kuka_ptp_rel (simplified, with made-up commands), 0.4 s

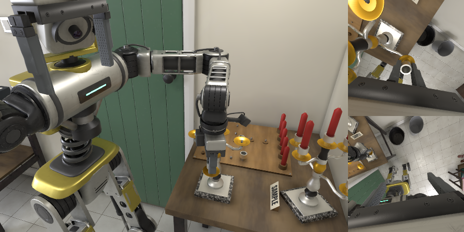R joints 165 39 -116 97 -33 110 -125, 285 -187 532, 0 0 -100, 0 -100 0, 110. L joints 88 30 -88 105 -92 91 102, 410 81 183, 0 0 -100, 46 -89 0, 26. Torso joints 451. Base. Camera 571 -433 648, -41 77 -50, 89 45 -3

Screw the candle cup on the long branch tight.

L: PTP_REL {A1 -0.06, A2 -0.05, A3 0.06, A4 -0.01, A5 -0.07, A6 0.11, A7 -48.65}
L: GRIP(19.9)
